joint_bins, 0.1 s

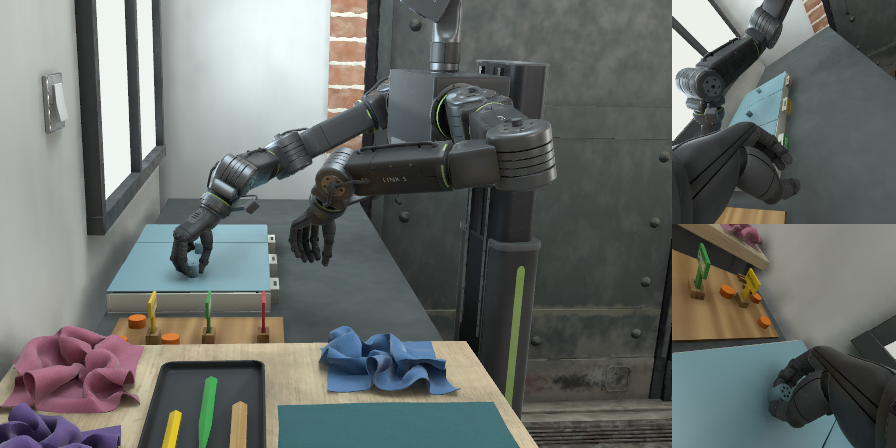R joints 63 2 -74 70 33 -65 46, 595 104 60, 2 1 -100, 93 38 2, 14, tips 12 26 104, 20 52 105, 6 53 105, -9 36 47, -18 35 43. L joints 74 82 -88 124 106 -50 -37, 376 234 112, -8 -3 -100, -32 95 0, 18, tips 13 -24 104, 17 -55 105, 4 -55 105, -11 -55 102, -23 -56 92. Torso joints 704. Base. Camera 695 1467 501, -26 -93 -25, -96 26 3

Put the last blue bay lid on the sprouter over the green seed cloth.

128 128 128 129 127 129 128 1 128 128 128 128 128 128 128 128 128 128 128 128 128 128 128 128 128 128 128 128 128 128 58 128 128 128 128 128 128 128 128 128 128 128 128 128 128 128 128 128 128 128
